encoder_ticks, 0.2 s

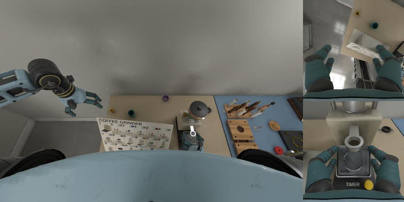R joints -19 47 -65 88 -82 -57 -135, 252 -259 834, 87 0 -50, 0 -100 0, 69, tips 19 -44 132, 19 41 132, -19 52 131, -19 -53 131. L joints 95 86 -107 136 -98 81 -21, 333 297 1125, 0 0 -100, 34 -94 0, 102, tips 19 59 131, 19 -59 131, -19 -59 131, -19 59 131. Torso joints 910. Base. Head 0 62. Camera 116 0 1591, 47 0 -88, 0 -100 0
1832,2586,1304,3052,1110,1398,514,69,19,-44,132,19,41,132,-19,52,131,-19,-53,131,3129,3032,836,3591,930,2975,1813,102,19,59,131,19,-59,131,-19,-59,131,-19,59,131,910,0,0,2048,2047,2752

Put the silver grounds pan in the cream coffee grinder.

1858,2567,1309,3020,1115,1424,519,68,19,-44,132,19,41,132,-19,40,132,-19,-41,132,3129,3032,836,3591,930,2975,1813,102,19,59,131,19,-59,131,-19,-59,131,-19,59,131,910,0,0,2048,2046,2752
